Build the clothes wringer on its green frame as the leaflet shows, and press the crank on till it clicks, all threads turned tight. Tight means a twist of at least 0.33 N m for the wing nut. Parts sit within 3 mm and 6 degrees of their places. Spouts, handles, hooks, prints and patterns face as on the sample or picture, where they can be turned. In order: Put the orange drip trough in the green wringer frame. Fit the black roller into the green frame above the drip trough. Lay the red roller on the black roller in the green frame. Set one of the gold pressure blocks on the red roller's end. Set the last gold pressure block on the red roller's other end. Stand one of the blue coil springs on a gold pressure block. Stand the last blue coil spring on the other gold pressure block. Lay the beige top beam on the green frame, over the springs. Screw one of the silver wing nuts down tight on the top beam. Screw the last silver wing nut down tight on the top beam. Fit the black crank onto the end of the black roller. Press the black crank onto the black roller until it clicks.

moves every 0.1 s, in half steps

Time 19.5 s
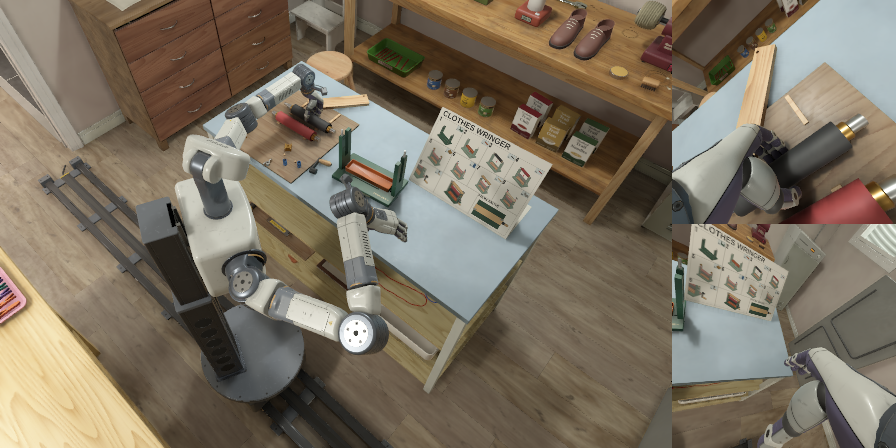C554 R527786445500600500598500521096t515488623i521606624m504606625r487607622l472604602e511763360 L468855646474591469441459430046t515484624i521423626m504423625r488422622l473421609e407804588

Lt500496500m500505500r500505500l500505500
Lt500496500m500505500r500505500l500505500
Lt499500500i500501500m501500500r500505500
Lt501487498i500508499m500503499r500503499
Lt502473493i499515497m500507498r500504499
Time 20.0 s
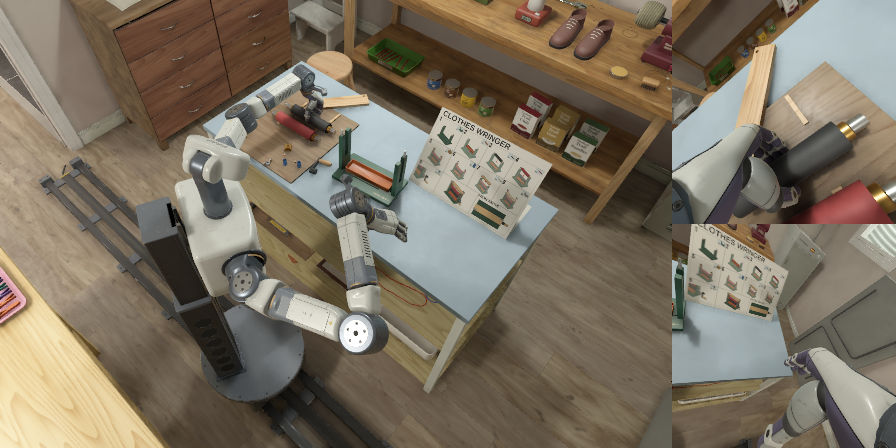C554 R527786445500600500598500521096t515488623i521606624m504606625r487607622l472604602e511763360 L468855646474591469441460430042t515482624i521425625m504425625r488426622l473427609e407805588

L498502499500498500500t504464488i499518496m500510497r500506499
Lr500505499
Lt504464488i500519496m501512497r500506499l500503500
hold
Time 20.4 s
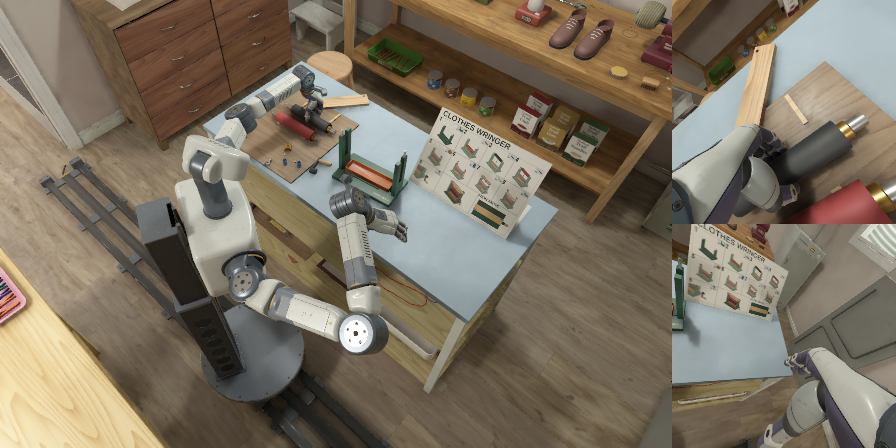C554 R527786445500600500598500521096t515488623i521606624m504606625r487607622l472604602e511763360 L468855646474591469441460430039t515479624i521426625m504426625r487426622l473427609e407805588

hold
L500486500i499519495l500502500
L501468498500502500500
L506440491500508500500
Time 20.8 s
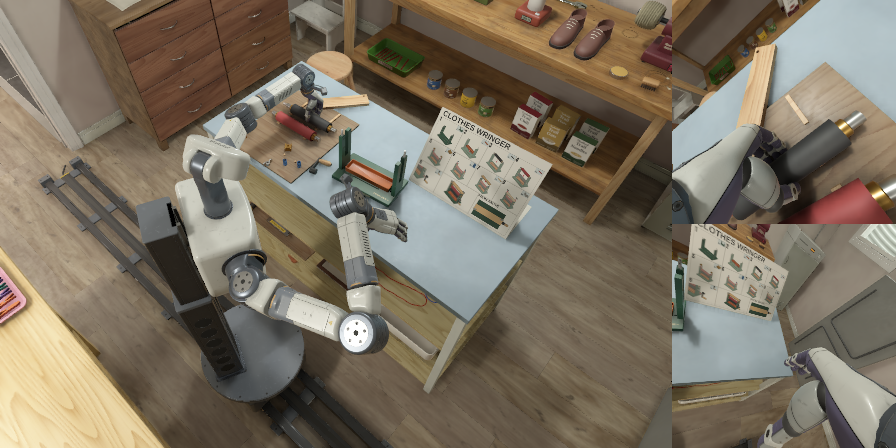C554 R527786445500600500598500521096t515488623i521606624m504606625r487607622l472604602e511763360 L468853646474591469441459430038t517480624i521426625m504426625r487427622l472430609e406804588

L513418484500518500500
L522408470500534500500
L531416460500546500500t501465488r501506499l500501500
L535426456500554500500
